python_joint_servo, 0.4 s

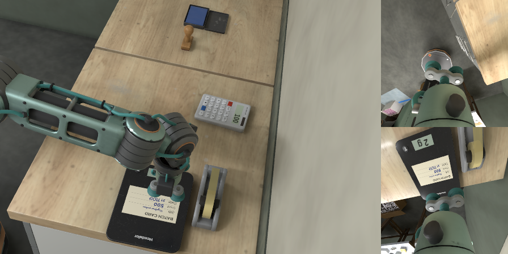R joints 119 33 -33 41 -44 -69 -48, 583 -643 1004, 0 0 -100, 72 -69 -1, 40. L joints 145 -7 46 80 47 -62 0, 529 -6 1137, 0 0 -100, 0 -100 0, 40. Torso joints 646. Camera 264 -1049 1826, 43 49 -76, 83 -55 11
right.servo_j([2.079, 0.583, -0.578, 0.715, -0.762, -1.197, -0.845])
right.gripper.move(0.040)
left.servo_j([2.525, -0.125, 0.807, 1.393, 0.821, -1.076, -0.008])
left.gripper.move(0.040)
torso.move(0.646)

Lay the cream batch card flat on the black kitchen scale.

finish()
